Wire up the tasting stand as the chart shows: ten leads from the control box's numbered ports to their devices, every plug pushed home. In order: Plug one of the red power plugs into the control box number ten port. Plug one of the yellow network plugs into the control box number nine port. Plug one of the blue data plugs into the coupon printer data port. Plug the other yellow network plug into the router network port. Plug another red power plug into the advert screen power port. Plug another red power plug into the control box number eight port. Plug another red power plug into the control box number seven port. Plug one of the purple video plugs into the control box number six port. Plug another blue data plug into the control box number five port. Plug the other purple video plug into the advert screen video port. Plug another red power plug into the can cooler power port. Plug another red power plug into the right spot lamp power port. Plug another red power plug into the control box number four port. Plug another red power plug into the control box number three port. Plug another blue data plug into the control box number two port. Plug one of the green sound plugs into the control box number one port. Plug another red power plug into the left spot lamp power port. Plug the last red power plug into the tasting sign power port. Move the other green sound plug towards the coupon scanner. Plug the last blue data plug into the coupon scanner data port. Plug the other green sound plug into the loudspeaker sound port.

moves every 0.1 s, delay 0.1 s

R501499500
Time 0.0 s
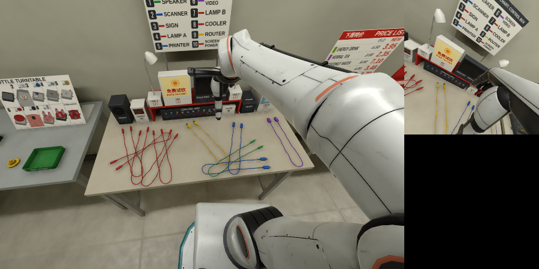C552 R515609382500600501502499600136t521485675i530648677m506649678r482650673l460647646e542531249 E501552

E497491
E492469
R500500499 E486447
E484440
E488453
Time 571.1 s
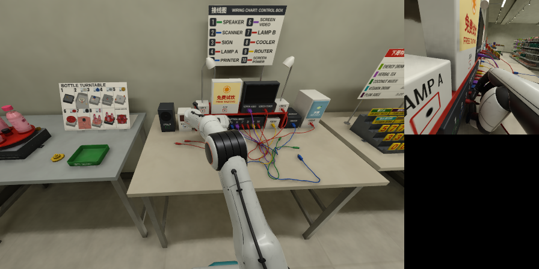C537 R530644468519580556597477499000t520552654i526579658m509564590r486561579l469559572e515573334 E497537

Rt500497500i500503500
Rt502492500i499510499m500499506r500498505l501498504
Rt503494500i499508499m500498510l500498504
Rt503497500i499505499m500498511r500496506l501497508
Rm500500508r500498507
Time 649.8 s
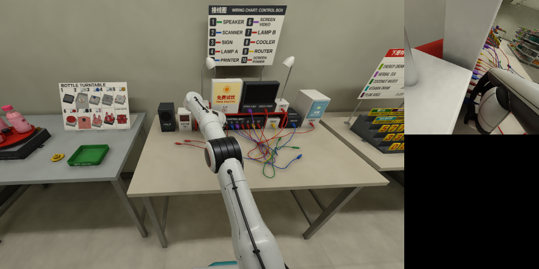C537 R522644463503595531600497498002t523549654i525581658m509564589r486561579l469559572e515584340 E497537

R499500501504508501500
R499500502505507500500
R499500502504505499500
R500499502502502500500
hold
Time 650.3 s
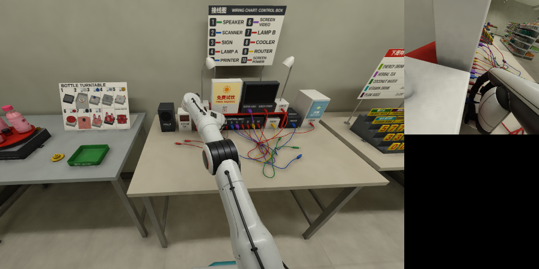C537 R521644464507593536599498486001t522550654i529581658m509564589r486561579l469559572e513588342 E497537

hold
hold
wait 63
Rt505521490i501478487
R500499501501500500500t505523489i501476485
R500499502503500499500
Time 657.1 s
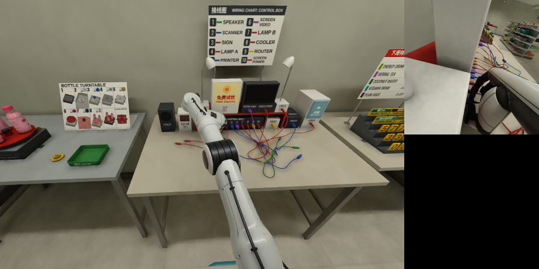C537 R521644464507593537599498486001t522550654i528581658m509564589r486561579l469559572e513588342 E497537

R501500503505500499500i504476485
R501499505507499499500t506523488
R500499506507498499500
R500499507506498500500
R500499507505498500500
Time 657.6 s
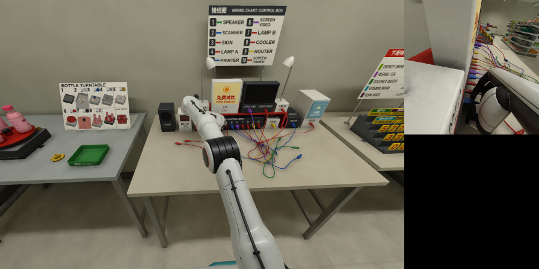C537 R521644466508589544599498487001t521550654i525582658m509564589r486561579l469559572e513582339 E497537

R500499506504498500500
hold
hold
R501499502t507523489r499500500
R501499499500500500500t506516492i504483489m500499504r500499502l501499502
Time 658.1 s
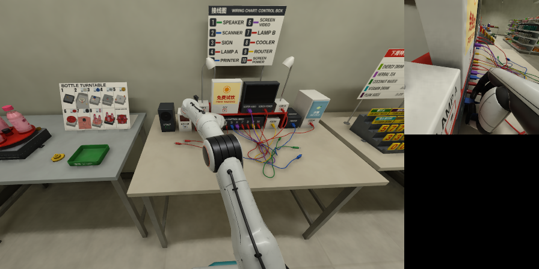C537 R521644467508587550599498488001t520550654i525582658m509564589r486561579l469559572e514579338 E497537

R501498498t504503498i501497496m500499508r500497509l501497508
R500497499t503494500i498507498m500497512r500499509l501498508
R500496500t502493501i498508500m500498511r500498511l501498509
R500496499t502493501i498508500m500500504r500498509l501499506
R500498499t500497501i499504501m500500504r500498507
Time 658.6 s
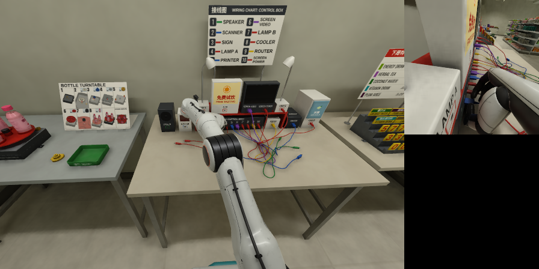C537 R521644466508586550599497488007t524546654i525587656m509561601r486559589l469556581e514578337 E497537

Ri499500500m500501504r500500505
Rt500501500i500499500
hold
Ri500499500r499500500
hold
R501497496t499494500i499505500m499501501r500500499
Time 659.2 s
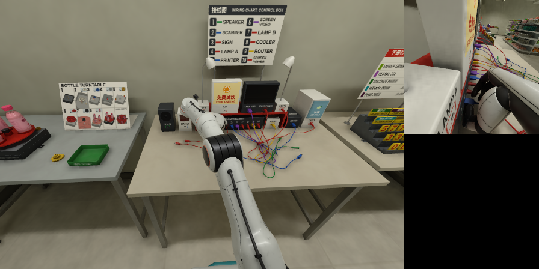C537 R521643466508587549599498488011t524543655i525590657m509562606r486557597l470556585e513578337 E497537

R501493491t499493500i499508499r500500498
R502489486501497500500r500500498
R503487481502493501500i500502500m500500499r500500498
R505488477503490502500r500500498
R506488476503489502500
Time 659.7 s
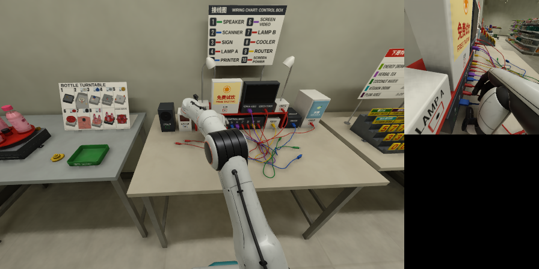C537 R521640461505586551600498493022t523537655i524598656m508563607r486557595l470556585e515568330 E497537

R506488474501491501500
R506488471498496501500
R508485464497500500500
R513481455497503499500
R520479449498505499500
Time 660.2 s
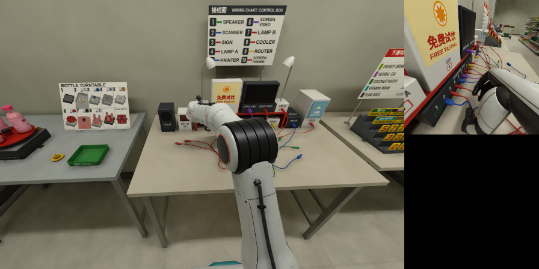C537 R524634446497585552600500506022t523536655i524597657m508562606r486557594l470556585e522551313 E497537

R529481450497506500500
R538485455497508500500
R546488461498511499500
R550491466498513499500
R553492468498514499500
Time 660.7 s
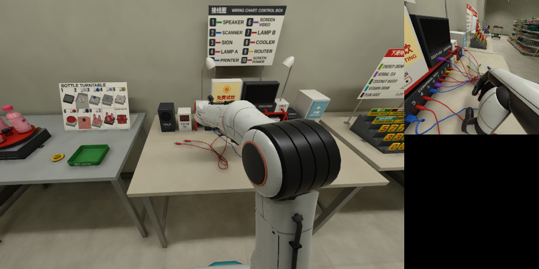C537 R541626421504586550600499494022t523536655i524597657m508562606r486557594l470556585e529540293 E497537

R554493469498514500500
R553493469499515499500
R553493471499516499500
R555494472499516499500
R557497479500517499500
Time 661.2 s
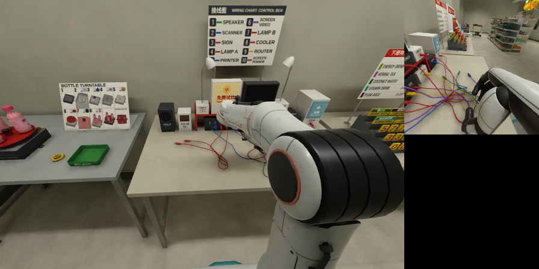C537 R570622404516587547595499469022t523536655i524597657m508562606r486557594l470556585e535537284 E497537

R559502486499518499500
R560507497499518499500
R559511505499517498500
R559515511499516498500
R559516514500516498500
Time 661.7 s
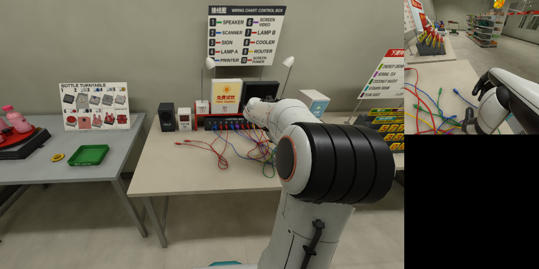C537 R602624399529587539581499442022t523536655i524597657m508562606r486557594l470556585e540539293 E497537

R558517515501515498500
R557518517502514498500
R552523522503512498500
R542529529503510498500
R525531532503506498500
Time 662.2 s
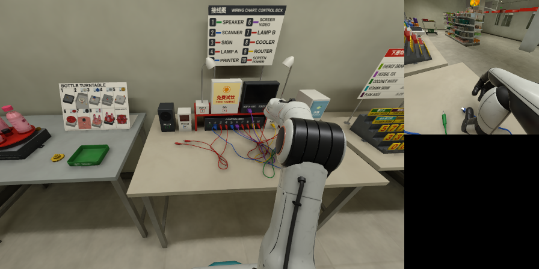C537 R629633406539587532565499424022t523536655i524597657m508562606r486557594l470556585e553553316 E497537

R509528531
R499518521
R498508510
hold
R500499500
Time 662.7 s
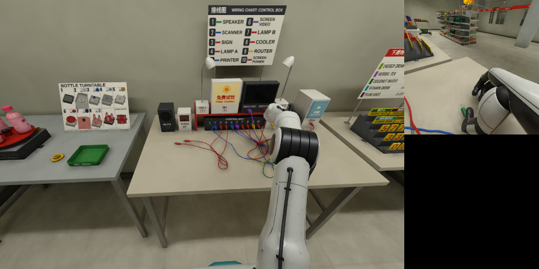C537 R638646420542585530559499419022t523536655i524597657m508562606r486557594l470556585e558568330 E497537

hold
R498501502500502500500
R495503508500505499500
R493505513500506499500
R493506514500507500500
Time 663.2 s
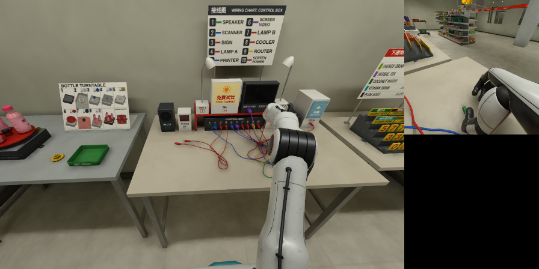C537 R637647422544585530556500417022t523536655i524597657m508562606r486557594l470556585e558571333 E497537

R495507510500505500500
R497510505
R499508502
R500504500501500500500
hold
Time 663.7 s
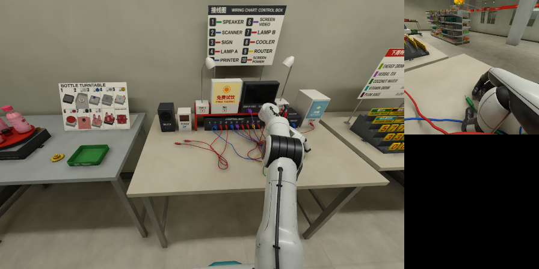C537 R635651427546585526550499414022t523536655i524597657m508562606r486557594l470556585e558581339 E497537

hold
hold
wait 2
R499499500
hold
R499499499
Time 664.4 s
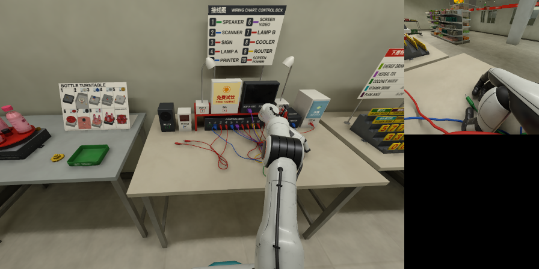C537 R635651427546585527550500414022t523536655i524597657m508562606r486557594l470556585e558581339 E497537

hold
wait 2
R500500499
R500501498
R500502498
R500502499
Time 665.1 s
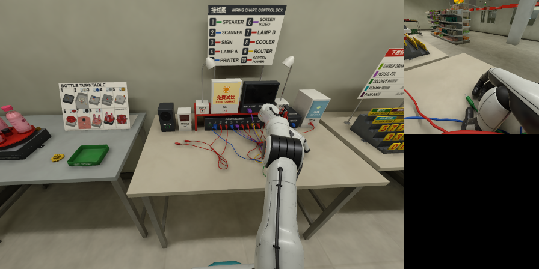C537 R635652427546585527550500414022t523536655i524597657m508562606r486557594l470556585e558581339 E497537

R500503499
R500504499
R500498499
hold
hold
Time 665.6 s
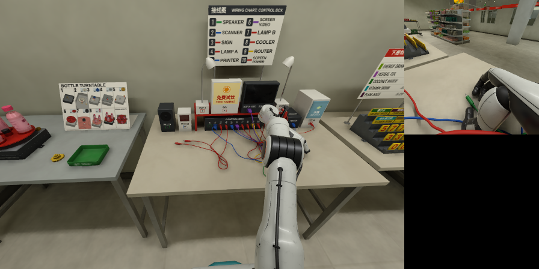C537 R635653427546585527550500414022t524536655i524597656m508562606r486557594l470556585e558581339 E497537

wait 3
Rt501503500i500497500
R500500499t501505500i500495500
hold
Rt500503500i500495500
R499499499i501495500
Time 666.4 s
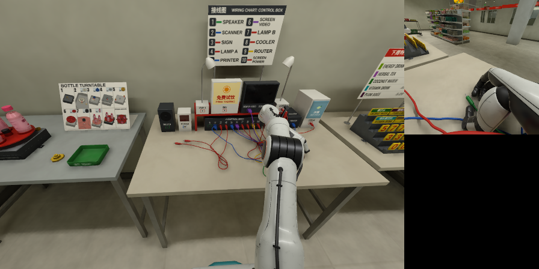C537 R636653427546585527550500414015t525541655i524593657m509562606r486557594l470556585e558581339 E497537

Rt500501500i501495500
Rt500502500i501494500
Rt500503500i500495500
Rt500504500i500494500
Rt500504500i501494500
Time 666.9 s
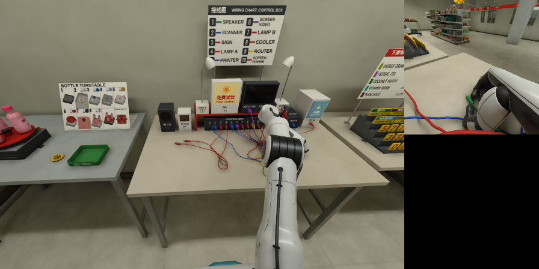C537 R635653427546585527550500414008t525544655i525585657m509562606r486557594l470556585e558581339 E497537

Rt500504500i501494500
Rt500504500i501494500
Rt500499500i500494500
Rt500501499i500497498
Rt500505498i501495497m500500497r500501497l500500498
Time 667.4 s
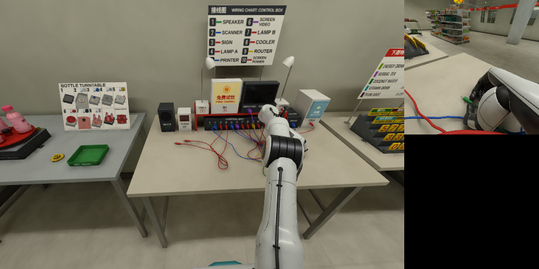C537 R635653427546585527550500414001t525548655i526578658m509562606r486557594l470556585e558581339 E497537

Rt500509497i501493496m500499495r500500496l501500496
Rt501509497i501493496r500500496l501501496
Ri501493496m500500495r500500496l501501496
Rm500500495r500500496l501501496
Rr500501496
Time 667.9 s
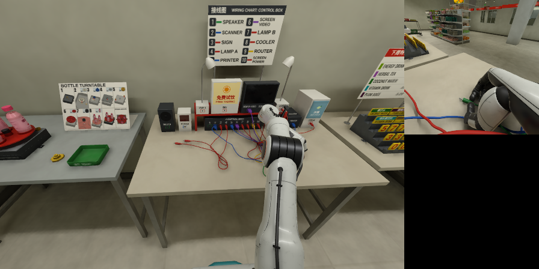C537 R635653427546585527550500414000t524550654i526576656m509562599r486557588l470557579e558581339 E497537

Rm500500496r500501496l500501497
Rt501508497m500500496r500501496l500501497
hold
Rt501505498i501497498m500500501r500500501l501499501
Rt500500499i499505499m500501505r500499503l500500504
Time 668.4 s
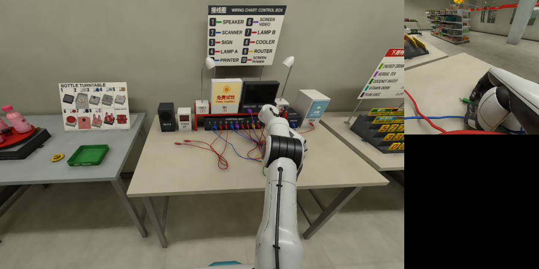C537 R635653427546585527550500414000t524550654i526576656m509562593r486558583l470558575e558581339 E497537

Rt500496500i499510500m500500506r500499508l500499505
Rt500495501i499511500
Ri499507501m500500503r500500506l500499502
Ri499502500m500500503l500500502
Rm500500503r500500503l500500502
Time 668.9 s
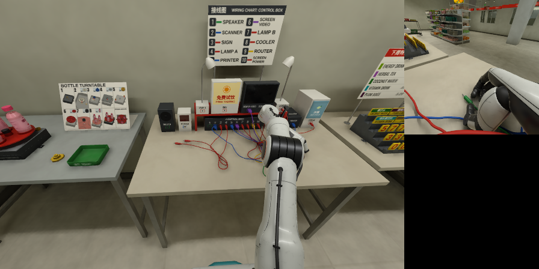C537 R635653426546585527550500414008t524546655i525588657m509562600r486557592l469556580e558581339 E497537

Rm500500503l500500502
Rm500500503l500500502
R500499499m500500503
R502499500l501499501
R503499501l501499501
Rl501499501
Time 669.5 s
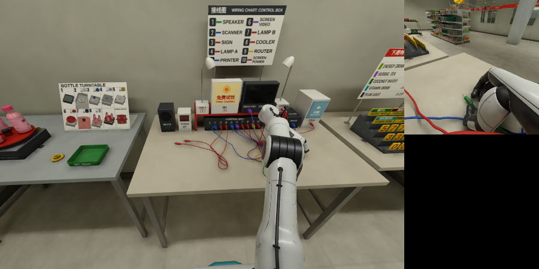C537 R636653427546585527550500414008t524546655i525588656m509561605r486557594l469556584e558582339 E497537

hold
hold
R500499499499501500500
R500500499499501501500
R500501500499501502500
R500501499499501502500
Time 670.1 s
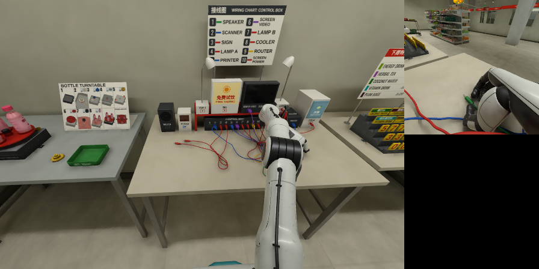C537 R636653427546585525549499413008t524546655i525588656m509561605r486557594l470555584e559584340 E497537

R501501500499501502500
hold
R500501499
R500499499
R499499499501499499500
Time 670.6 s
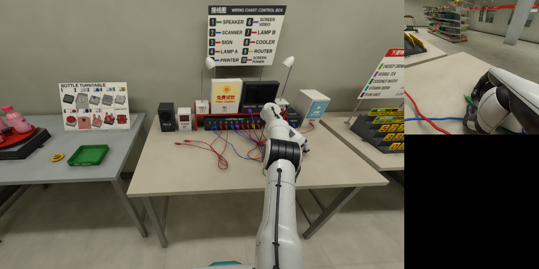C537 R636653427544587524548500412007t525546654i525588656m509561605r486557594l470555584e560586341 E497537

Rt499500500
R499499499500500499500
hold
hold
hold
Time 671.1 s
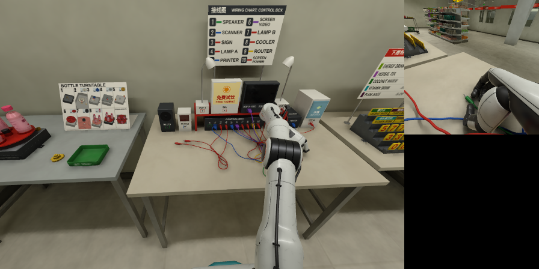C537 R636653427545586524549500413007t524546654i525588656m509561605r486557594l470555584e559585341 E497537

R499500499500499499500t499501500i500499500
Rt500504500i501495500
hold
R500500499t500504500i501495500
Ri500495500
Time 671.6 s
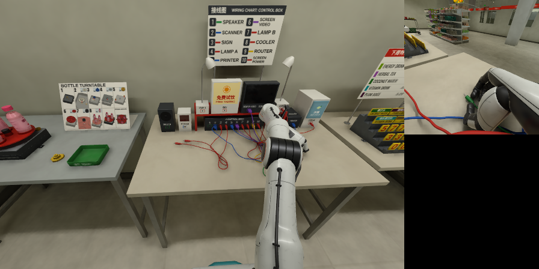C537 R636653427545586525549499413003t525549654i526584657m509561605r486557594l470555584e559584340 E497537

Rt499502500i500495500
Rt499499500i500499499
Rt500503499i501496498m500501498r500501497l500500498
Rt500506497i501493496m500499495r500500496l501500496
R500500499t500507498m500500495r500500496l501501496
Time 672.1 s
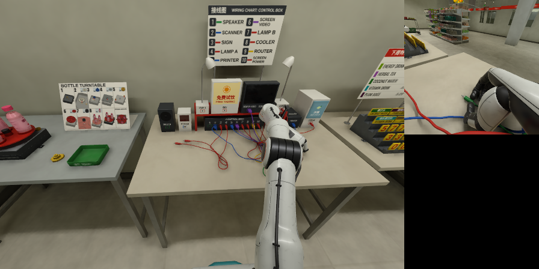C537 R636653427545586525549499413000t525550654i526581657m509561605r486557594l470555584e559585340 E497537

Ri501494497m500500495r500500496l501501496
Rm500500495r500500496l501501496
Rt501506498m500500496r499500496
Ri501494498m500500496r499501496l500501497
Rm500500496r500501496l500501497
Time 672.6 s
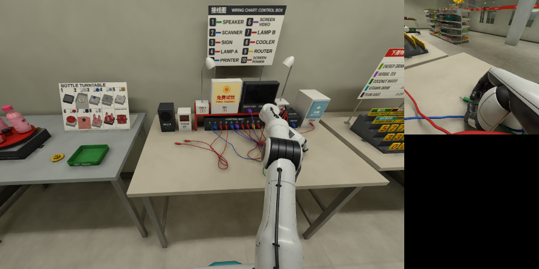C537 R636653427545586525549499413000t525552654i526578656m509561596r486557587l471557578e559585340 E497537

Rm500500496r500501496l500501497
R501498498t501508497i502492496m500501496r500501497l500501497
R503491493500498500500t501510496i502491495r499501497
R506482488500496501500t501509497i501492496m500502498r499502498l500501498
R503473485500494501500t501507497i501493496l500501499
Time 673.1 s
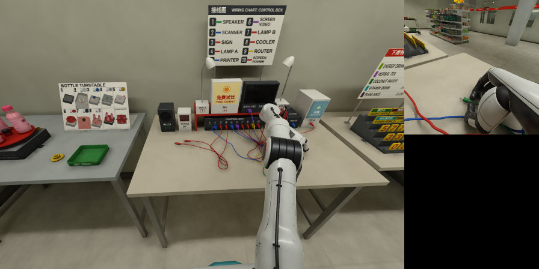C537 R637652426545586525550499414000t524552654i527578656m510562590r486558581l469558573e559582339 E497537

R498470484500493500500t501508497i501492496r500502499
R495469483501492499500t502510496i502491495r500502499
R495470484501492499500i502490495
R489473487500492499500
R482476491500490499500
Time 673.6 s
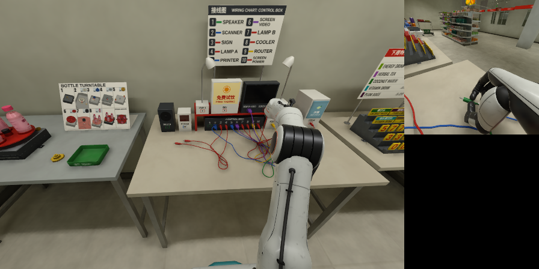C537 R636637418541585532562500422000t524553654i526578656m510564589r486561579l469559572e556563326 E497537

R479476493500489499500
R479476493500489500500
R479476493500489500500
R479477493500489500500
R474483493500489500500
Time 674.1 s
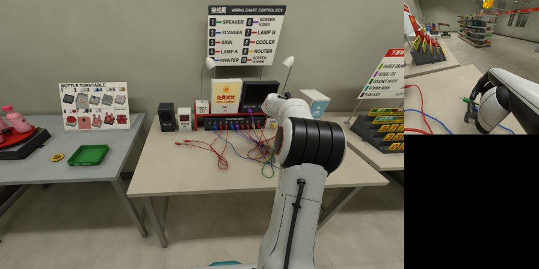C537 R626625415535585540577499436000t524553654i526578657m510564589r486561579l469559572e549549311 E497537

R469489493500490500500
R466491493500490500500
R466491494499490500500
R467491493499490501500
R467491493500490501500
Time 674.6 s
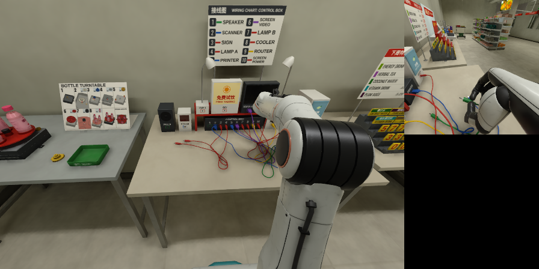C537 R609618412527585546588497453000t524553654i526578657m510564589r486561579l469559572e542541297 E497537

R467491493500490501500
R467492494500490501500
R468497494500490501500
R468502493499490500500
R468504494499490500500
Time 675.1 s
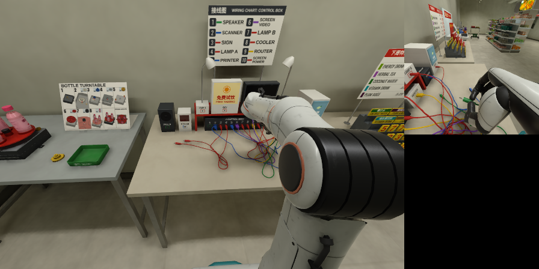C537 R590615409518585550595498470000t524553654i526578657m510564589r486561579l469559572e538537284 E497537

R467504494500490501500
R467504494500490501500
R467504493500490501500
R467504493500490501500
R470504494499491501500
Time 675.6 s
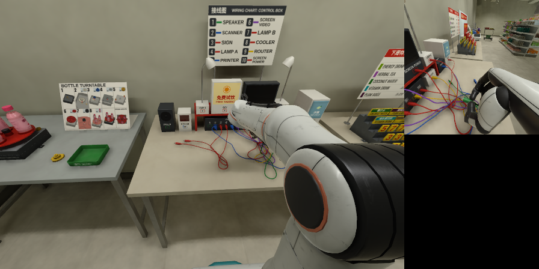C537 R571618406509585552599497488000t524553654i526578657m510564589r486561579l469559572e536535275 E497537

R482503496499494501500
hold
hold
Rt501507497i501493496m500500499
Rt501504498i500496498
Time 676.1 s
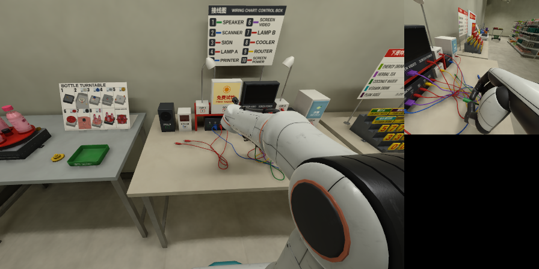C537 R563619405504585552600498497000t524553654i526578657m510564589r486561579l469559572e536535272 E497537

R500499499
R495500501500499500500
R487501505500497500500
R479502508500496499500
R473504510499495498500
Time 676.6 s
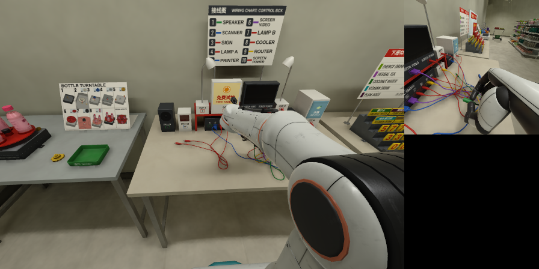C537 R560619406502585552600498499000t524552654i526578657m510564588r486561579l469559572e535535272 E497537

R467505512499494498500
R464505514499494498500
R461505514499494497500
R460505515499493497500t501505498i501495498
R461505516500493497500
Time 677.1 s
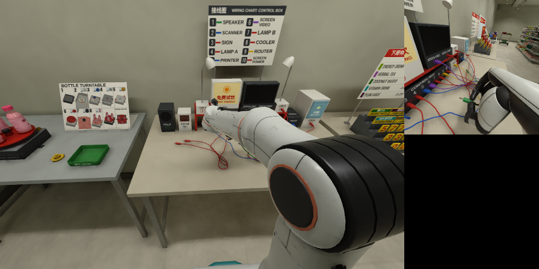C537 R542622413502586550599493509000t524552654i526578657m510564588r486561579l469559572e532536280 E497537

R462506517500494497500t501506498i501494497m500500501
R463508520501495498500t501507497i501493496
R465508523501496498500i501494497
R468509525501497498500t502507497i501493496
R470509528502497498500t502508497
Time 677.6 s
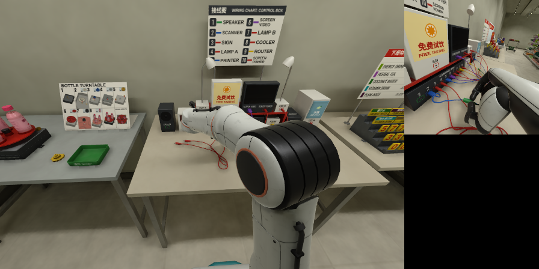C537 R521626423502586550597486519000t524553654i526578657m510564589r486561579l469559572e525540293 E497537

R474511530503498498500t503510496i502491495
R478513533503499498500t502511495
R484516534503501498500
R493519534503502497500t502510495
R501521531503503498500i502490494
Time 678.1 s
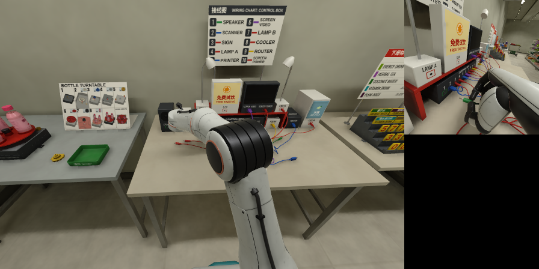C537 R507633441506585553596481519000t524553654i526578657m510564589r486561579l469559572e514551310 E497537

R507521528503503498500
R511517524502503498500
R515513520502504499500
R514507514502503500500t502509496i501491495
R508502506502501500500t502508497i501492496m500500499
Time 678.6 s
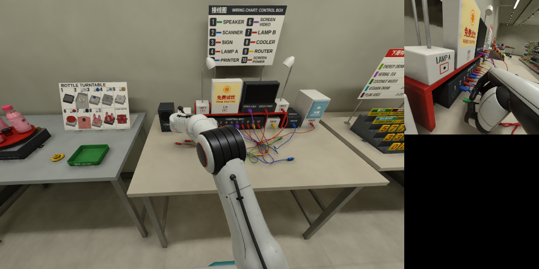C537 R511643456513583554596477512000t524553654i527578657m510564589r486561579l469559572e510564325 E497537

Rt501505498i500495498
hold
hold
hold
hold
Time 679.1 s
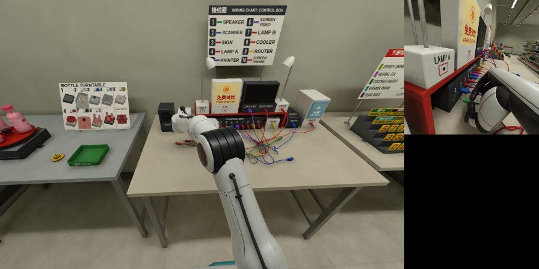C537 R512644458514582556597476511000t524553655i526578657m510564588r486561579l469559572e510565326 E497537

R502499499
hold
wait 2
R500500505501502500500t501506498i501494497
R500500509501504500500t501507497
R500500508i502493496m500500501
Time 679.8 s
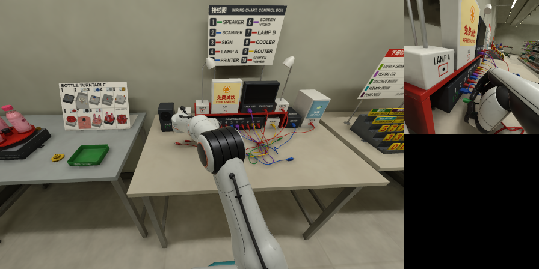C537 R513644459514582556597476510000t523553655i526578657m510564588r486561579l469559572e510566327 E497537

R501499505
R501499504
R500499504t502507497i501493497
R500498504
R501498504i500493496
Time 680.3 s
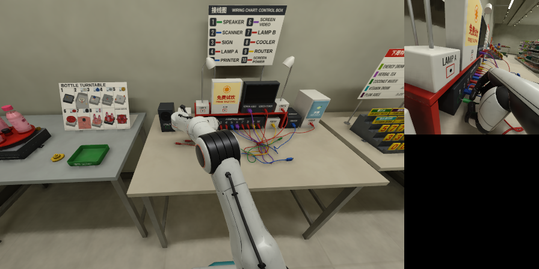C537 R513644462516582555597476507000t523553655i527578657m510564589r486561579l469559572e509570330 E497537

Rt503509496i501491495
Rt503510495i502490494
Rt503512495i502489494
Rt503513494i502487493
R500499500
